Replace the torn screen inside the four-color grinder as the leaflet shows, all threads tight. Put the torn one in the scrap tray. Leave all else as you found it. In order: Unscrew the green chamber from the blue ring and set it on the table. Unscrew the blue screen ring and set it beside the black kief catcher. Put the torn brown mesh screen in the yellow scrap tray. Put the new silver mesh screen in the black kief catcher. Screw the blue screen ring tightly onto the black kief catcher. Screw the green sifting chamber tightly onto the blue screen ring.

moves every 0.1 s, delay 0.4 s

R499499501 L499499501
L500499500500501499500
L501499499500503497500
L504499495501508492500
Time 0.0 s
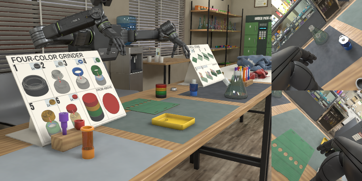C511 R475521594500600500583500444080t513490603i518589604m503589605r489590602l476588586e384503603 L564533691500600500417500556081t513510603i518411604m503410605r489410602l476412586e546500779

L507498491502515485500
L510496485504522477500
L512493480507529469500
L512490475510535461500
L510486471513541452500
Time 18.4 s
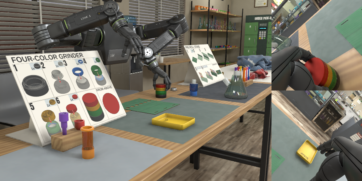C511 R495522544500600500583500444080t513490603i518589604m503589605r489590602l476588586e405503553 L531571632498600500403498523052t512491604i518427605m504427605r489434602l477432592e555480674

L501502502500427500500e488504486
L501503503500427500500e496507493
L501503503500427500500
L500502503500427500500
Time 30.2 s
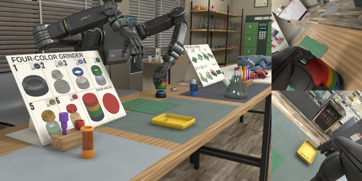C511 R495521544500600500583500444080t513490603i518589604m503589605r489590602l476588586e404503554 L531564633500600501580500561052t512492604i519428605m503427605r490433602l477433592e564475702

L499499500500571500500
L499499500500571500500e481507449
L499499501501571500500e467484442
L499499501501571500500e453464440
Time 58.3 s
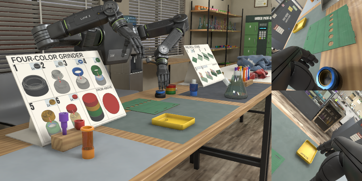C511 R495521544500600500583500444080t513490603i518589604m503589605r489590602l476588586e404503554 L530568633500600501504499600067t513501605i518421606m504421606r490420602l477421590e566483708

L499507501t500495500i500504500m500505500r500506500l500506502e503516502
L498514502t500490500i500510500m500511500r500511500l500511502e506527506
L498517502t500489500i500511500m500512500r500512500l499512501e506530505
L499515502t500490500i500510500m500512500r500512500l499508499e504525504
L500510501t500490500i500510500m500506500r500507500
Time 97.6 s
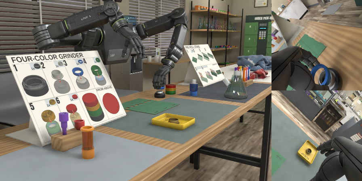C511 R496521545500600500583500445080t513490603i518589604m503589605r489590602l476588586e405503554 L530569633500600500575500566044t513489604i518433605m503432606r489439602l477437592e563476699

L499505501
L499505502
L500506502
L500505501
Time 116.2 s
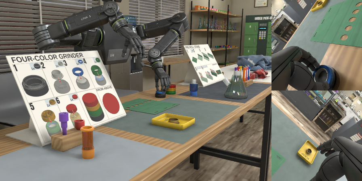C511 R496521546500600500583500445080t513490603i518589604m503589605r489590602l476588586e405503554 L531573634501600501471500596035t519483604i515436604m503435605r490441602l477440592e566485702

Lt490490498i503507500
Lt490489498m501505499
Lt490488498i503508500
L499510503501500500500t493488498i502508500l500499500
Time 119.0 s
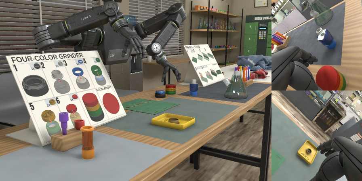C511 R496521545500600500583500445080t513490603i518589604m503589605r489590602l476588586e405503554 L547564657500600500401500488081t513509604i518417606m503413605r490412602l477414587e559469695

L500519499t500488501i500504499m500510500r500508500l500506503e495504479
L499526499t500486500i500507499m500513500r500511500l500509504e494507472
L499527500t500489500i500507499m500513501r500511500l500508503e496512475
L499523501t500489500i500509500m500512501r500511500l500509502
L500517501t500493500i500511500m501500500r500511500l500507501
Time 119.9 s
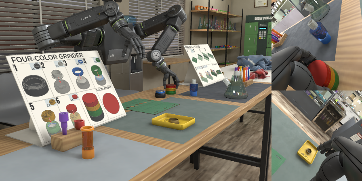C511 R496522545500600500583500445080t513490603i518589604m503589605r489590602l476588586e405503554 L547575657500600500401500488054t513494605i518427606m503427606r490431603l477428592e558473686

Lr500501500
hold
Li500512499m501510499r500504499
Lr500504499
L500498502i499512499e498496499
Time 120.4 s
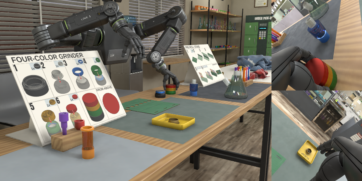C511 R496522545500600500583500445080t513490603i518589604m503589605r489590602l476588586e405503554 L547576657500600500401500488052t512491605i518427606m503427605r489433602l477430592e558474685

L500493501500498500500m500509499r500501500e494490497
L498482498500489500500e491483497
L494470493500476499500
L485464480500458499500e478477480
L474465467500444500500e464477462
L464473455500435500500e463491452
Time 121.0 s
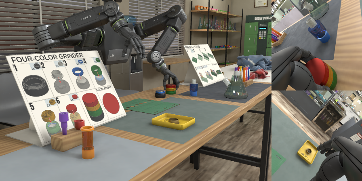C511 R496522545500600500583500445080t513490603i518589604m503589605r489590602l476588586e405503554 L547574656500600500401500484052t513491605i518427605m502427605r489433602l477430592e556471684

L460484451499431501500e467506452
L465496458499430501500e478517461
L474504469499430501500e490521474
L485506482499430501500e507523492
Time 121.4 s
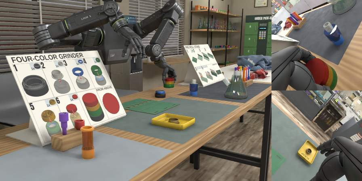C511 R496522545500600500583500444080t513490603i518589604m503589605r489590602l476588586e405503554 L541563647501600500426501433052t514491605i518427605m502427605r489433602l477430592e547464674

L493503492499430501500e525525512
L498501499499429501500t500475495r501502500
L500500501500429501500e536518536
L500499501500429501500e540523546
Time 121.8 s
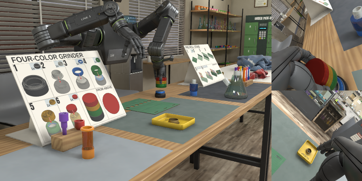C511 R496522545500600500583500445080t513490603i518589604m503589605r489590602l476588586e405503554 L531563635501600500498500400052t514491605i518427605m502427605r489433602l477430592e542470664

L500499501500430501500e538520553
L500498502500429501500
L501498502500429501500e525505557
L500498502500429501500
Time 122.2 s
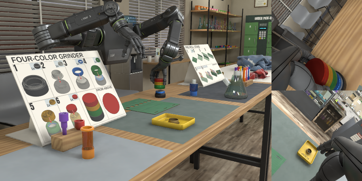C511 R496522545500600500583500445080t513490603i518589604m503589605r489590602l476588586e405503554 L530563634501600500572499431052t514491605i518426605m502426605r489432602l477430592e554477675

L500498502499431501500
L500498502499441501500
L500498502499455501500t499476495
L500498501499472501500
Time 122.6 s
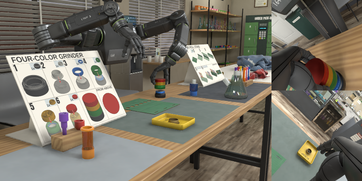C511 R496521545500600500583500445080t513490603i518589604m503589605r489590602l476588586e405503554 L531563634501600501600499507052t514491605i518426605m502426605r489432602l477430592e563479693

hold
hold
hold
hold
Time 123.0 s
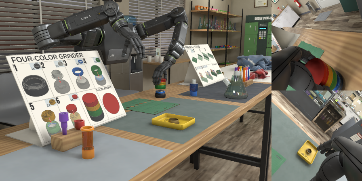C511 R496522545500600500583500445080t513490603i518589604m503589605r489590602l476588586e405503554 L531563634500600500580500560052t513491604i518426605m502426605r489432602l477430592e562472702

L499504502
L499509503
L500511503
L500508502
L500506502
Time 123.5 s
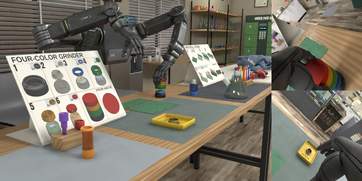C511 R496522545500600500583500445080t513490603i518589604m503589605r489590602l476588586e405503554 L531563634500600500577500564052t513491604i518426605m502426605r489432602l477430592e562472702

L500505502
L500505501
L500505501
L499506501
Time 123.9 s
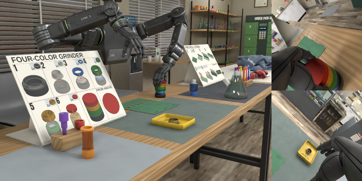C511 R496522545500600500583500445080t513490603i518589604m503589605r489590602l476588586e405503554 L531567635500600500577500563052t513491604i518426605m502426605r489432602l477430592e563474701

L499506502
L499505502
L500504501
L500502501
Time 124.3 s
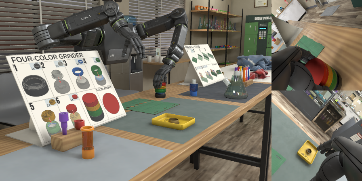C511 R496522545500600500583500445080t513490603i518589604m503589605r489590602l476588586e405503555 L531569635500600500577500563052t513491604i518426605m502426605r489432602l477430592e563476701

hold
hold
L500503501500511500500
L500505501500524500500t500475495i499514499m502510498
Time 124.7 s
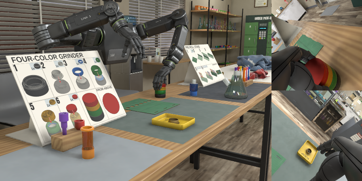C511 R496522545500600500583500445080t513490603i518589604m503589605r489590602l476588586e405503555 L531570635500600500577500564052t513491604i518426605m502426605r489432602l477430592e564477700

L501505501500543500500
L501505501500558500500
L501504501500568500500
L501504500500572500500
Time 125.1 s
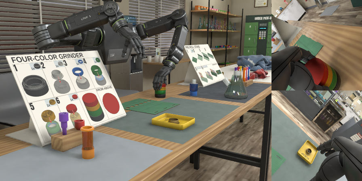C511 R496522545500600500583500445080t513490603i518589604m503589605r489590602l476588586e405503554 L531571635500600500581500559052t513491604i518427605m502426605r489432602l477430592e564479700

L501504500500573500500
L501504500501573499500t502474495i498513499
L500504499501573499500e470498446
L500504499501573499500e460482444
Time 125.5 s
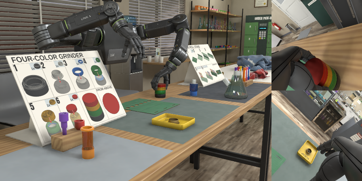C511 R496522545500600500583500444080t513490603i518589604m503589605r489590602l476588586e405503554 L531571634500600499600500496052t512491604i518427605m503427605r489433602l477430592e563487689

L499504499500573499500e454471448
L499503500500573499500e457473458
L499503501501573499500
L499503501501573499500e478488483
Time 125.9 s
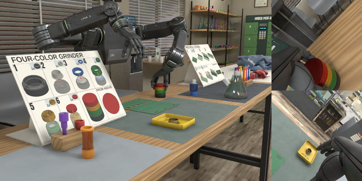C511 R496522545500600500583500444080t513490603i518589604m503589605r489590602l476588586e405503554 L531571634500600499563500422052t513491604i517427605m503427604r489433602l477430592e555486672

L499504501501573499500e488492492
L499504501500573500500e499496501
L499503502500573500500e507500507
L498503502500573500500t500473495m501509500r501500500e515503514
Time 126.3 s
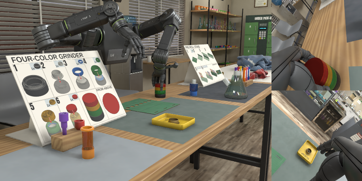C511 R495522545500600500583500445080t513490603i518589604m503589605r489590602l476588586e405503554 L531571633500600499483499401052t514491604i517427605m503427604r490433602l477430592e543478661

L498503502500573500500e518501519
L498503502500573500500
L498503502499573500500
L498504503500573500500t500473495i500512500r501502500e531502542
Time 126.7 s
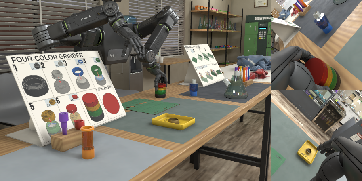C511 R495521545500600500583500445080t513490603i518589604m503589605r489590602l476588586e405503554 L531571633500600500415500448052t514492604i517427605m503427604r490433602l477430592e545476663

L498504504500573501500e547521565
L499504504500573501500e554537585
L500504504499573501500t501474495r500504499e544541590
L501504504499572500500e530535582
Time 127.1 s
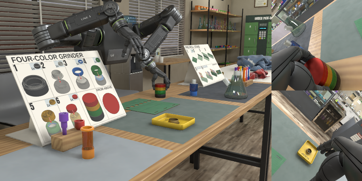C511 R495521546500600500583500445080t513490603i518589604m503589605r489590602l476588586e405503554 L530571633500600500405500530052t513491604i517427605m503427605r490432602l477430592e551473673

L501503504498563500500e516523561
L501503503498550500500e506509534
L501503502498531501500
hold
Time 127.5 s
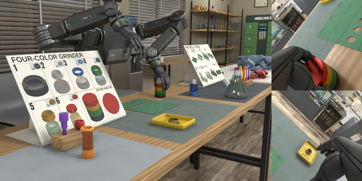C511 R496522546500600500583500445080t513490603i518589604m503589605r489590602l476588586e405503554 L530571634499600502460498592052t512491604i518427605m503426605r490432602l477430592e565483700

hold
hold
hold
L500501501t502480498i499510500m500508500r501503500e501504502
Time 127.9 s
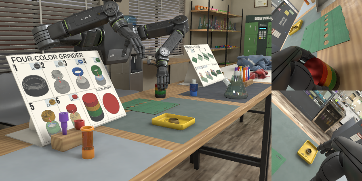C511 R496522546500600500583500445080t513490603i518589604m503589605r489590602l476588586e405503554 L530571634500600500513500599052t512491604i518427605m503426605r490432602l477430592e567484709

L500498501t500493500i499503500m500503500r500501500e501503503
L500494501t500501500i500499500m500499500r500499500l500499500e501501506
L500491502t500501500i500499500r500499500l500498500e500498506
L500484502t500501500i500498500m500498500r500498500l500498500e499494508
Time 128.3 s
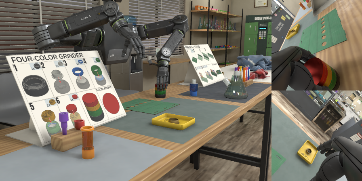C511 R496522546500600500583500445080t513490603i518589604m503589605r489590602l476588586e405503554 L530571634500600500515500599052t512491604i518427605m503426605r490432602l477430592e567484709

L499477501500499500500t500502500i500498500m500498500r500497500l500498500e498491509
L500473500500490500500t500506500i500495500m500494500r500493500l500496499
L500474500500477500500t500512500i500493501m500490500r500488500l500492498
L500482500500458500500t500509500i500493500m501493500r500489500
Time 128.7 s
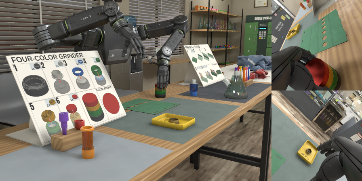C511 R496522545500600500583500445080t513490603i518589604m503589605r489590602l476588586e405503554 L530569634500600500515500599057t513493604i518424605m503424605r490431602l477428592e567484711

L500491500500442500500i499499500m501498500l500495498e502518473
L499497499500432500500i499502500m500502500r500498500l500497499e496502446
L499498498499429499500i500497499m500502500e481474423
L499499499499428498500e463453411
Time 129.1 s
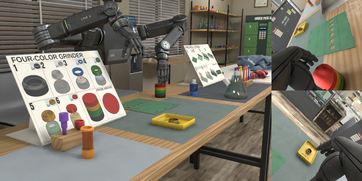C511 R496521545500600500583500445080t513490603i518589604m503589605r489590602l476588586e405503554 L530561634500600501492499600076t512504604i518416606m503415605r490419602l477420590e567484714

L500499500500428498500e447442413
L501499501501427497500e434442421
L502498501501427497500e442461438
L502498501501426498500e457483455
